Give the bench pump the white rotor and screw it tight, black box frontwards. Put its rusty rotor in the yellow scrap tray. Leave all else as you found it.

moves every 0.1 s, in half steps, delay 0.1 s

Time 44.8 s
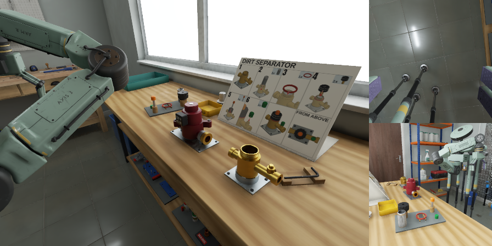C527 R360541394489599505592508538120e447519378

hold
R500494500
R500480500e500482500
R500464500e500464500
R500452500e500452500
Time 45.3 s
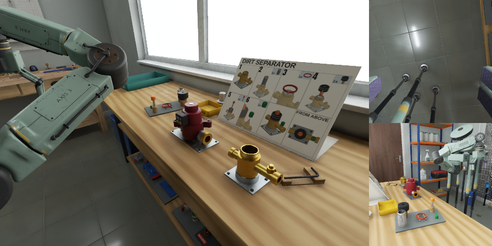C527 R360537394489599505592509538120e447515378

R500446500e498448498
R500450500e498452500
R500458500e500456500
R500472500e504466502
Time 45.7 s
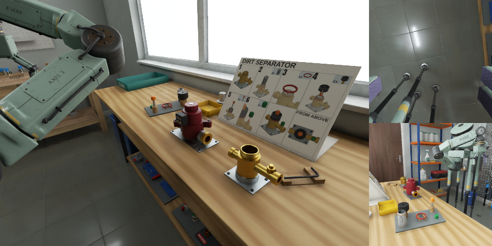C527 R360527394489599505592508538120e447505378

hold
hold
hold
hold
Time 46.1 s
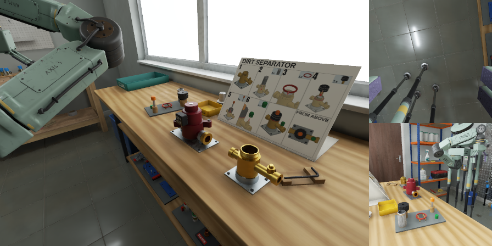C527 R360526394489599505592508538120e447503378

hold
R497494490491490510500
R493488480481480521500
R494478468468468534500e524546503
